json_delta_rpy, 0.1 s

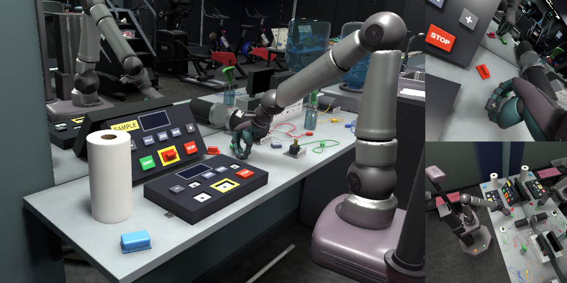R 482 -122 19, 0 0 -100, 89 -46 0, 23, tips 15 28 124, 23 67 125, 6 67 125, -10 40 61, -21 41 55. Base. Camera -30 942 514, 48 -80 -36, -85 -53 5

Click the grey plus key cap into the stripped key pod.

{"arm": {"position": {"x": -2.3, "y": 4.2, "z": 13.2}, "rotation": {"roll": -0.4, "pitch": -0.1, "yaw": 1.0}, "grip": 0.09, "ring": {"ring_x": 0.1, "ring_y": 1.1, "ring_z": -1.5}, "little": {"little_x": 0.2, "little_y": -0.2, "little_z": -1.4}}}
